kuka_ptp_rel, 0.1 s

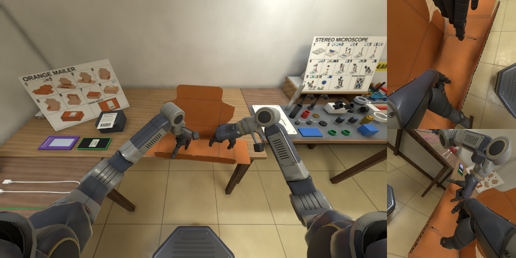R joints 43 43 -54 94 71 -90 -55, 469 -121 846, 11 7 -99, 11 99 8, 45, tips 15 6 124, 15 89 126, 6 43 74, -10 41 65, -21 39 59. L joints 16 51 -59 82 42 -98 6, 476 60 798, -32 31 -89, -69 57 45, 69, tips 23 15 122, 14 -94 127, 6 -43 67, -10 -40 60, -21 -40 54. Torso joints 502. Base. Head 0 48. Camera 109 -2 1362, 67 0 -74, 0 -100 0

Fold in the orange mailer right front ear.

R: PTP_REL {A1 4.12, A2 -2.74, A3 0.92, A4 3.71, A5 0.53, A6 -2.03, A7 2.22}
R: GRIP(50.8)
L: GRIP(53.8)
L: SET_index({index_x -0.5, index_y 1.4, index_z 0.0})
